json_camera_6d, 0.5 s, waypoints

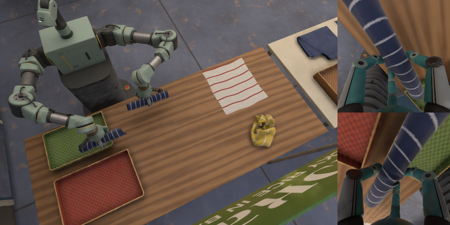R -377 143 1089, -1 37 93, -41 -85 34, 47, tips 0 -38 148, 21 19 144, -20 20 145. L -134 -82 1182, 1 40 92, 41 83 -37, 45, tips 0 39 148, 19 -18 145, -19 -18 144. Base. Camera 1203, 1 -37 -93
{"right": {"position": [-0.377, 0.143, 1.089], "rotation": [-0.913, 0.376, -0.157, -0.407, -0.849, 0.336], "gripper": 0.047, "thumb": [0.000, -0.038, 0.148], "index": [0.021, 0.019, 0.144], "middle": [-0.020, 0.020, 0.145]}, "left": {"position": [-0.134, -0.082, 1.182], "rotation": [0.912, -0.379, 0.158, 0.411, 0.834, -0.369], "gripper": 0.045, "thumb": [0.000, 0.039, 0.148], "index": [0.019, -0.018, 0.145], "middle": [-0.019, -0.018, 0.144]}, "base": [0.000, 0.000, 0.000]}

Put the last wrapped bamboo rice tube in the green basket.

{"right": {"position": [-0.377, 0.142, 1.088], "rotation": [-0.913, 0.376, -0.157, -0.408, -0.848, 0.337], "gripper": 0.032, "thumb": [0.000, -0.017, 0.142], "index": [0.013, 0.008, 0.141], "middle": [-0.013, 0.007, 0.141]}, "left": {"position": [-0.134, -0.083, 1.181], "rotation": [0.912, -0.380, 0.158, 0.411, 0.833, -0.370], "gripper": 0.030, "thumb": [0.000, 0.019, 0.142], "index": [0.011, -0.007, 0.140], "middle": [-0.011, -0.006, 0.140]}, "base": [-0.003, -0.022, 0.000]}
